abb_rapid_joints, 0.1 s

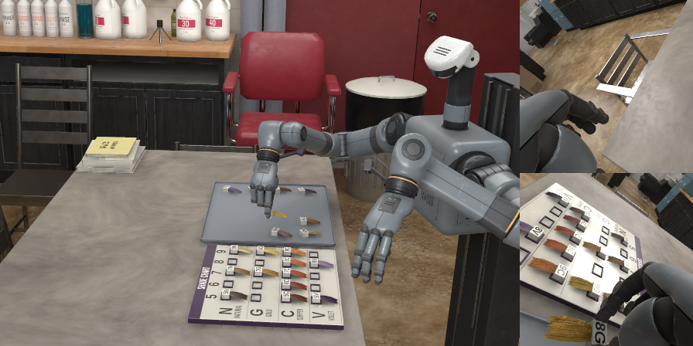R joints 20 62 -12 128 83 -75 -12, 494 -183 853, 0 4 -100, 48 87 3, 10, tips 16 29 123, 25 65 124, 6 45 63, -14 43 56. L joints -11 82 35 134 64 -105 72, 434 442 1003, 0 0 -100, -71 -70 0, 96, tips 17 13 122, 29 -106 123, 6 -107 125, -18 -107 121. Torso joints 507. Base. Camera 944 1599 1633, -22 -91 -34, -97 22 2
T_ROB_R: MoveAbsJ [19.7,61.8,-11.6,127.7,83.3,-74.5,-12.3], vmax, fine, tool0;
T_ROB_R: g_MoveTo 9.9;
T_ROB_R: Set_thumb [16.0,28.8,123.4];
T_ROB_R: Set_index [25.2,65.3,124.4];
T_ROB_R: Set_middle [5.6,45.1,62.9];
T_ROB_R: Set_ring [-13.5,42.5,56.2];
T_ROB_L: MoveAbsJ [-11.1,82.3,35.0,133.8,63.7,-104.6,71.6], vmax, fine, tool0;
T_ROB_L: g_MoveTo 96.0;
T_ROB_L: Set_thumb [17.0,12.7,122.0];
T_ROB_L: Set_index [29.1,-106.0,123.5];
T_ROB_L: Set_middle [5.6,-106.9,124.6];
T_ROB_L: Set_ring [-18.0,-107.0,121.0];
Set_torso [506.9];
Set_base [0.0,0.0,0.0];

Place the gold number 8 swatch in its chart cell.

T_ROB_R: MoveAbsJ [29.0,56.2,-22.1,125.1,75.6,-73.7,-5.5], vmax, fine, tool0;
T_ROB_R: g_MoveTo 0.0;
T_ROB_R: Set_thumb [18.4,39.8,120.8];
T_ROB_R: Set_index [24.2,54.7,121.5];
T_ROB_R: Set_middle [5.6,44.6,63.6];
T_ROB_R: Set_ring [-13.4,42.6,56.2];
T_ROB_L: MoveAbsJ [-11.2,82.3,35.0,133.7,63.7,-104.6,71.6], vmax, fine, tool0;
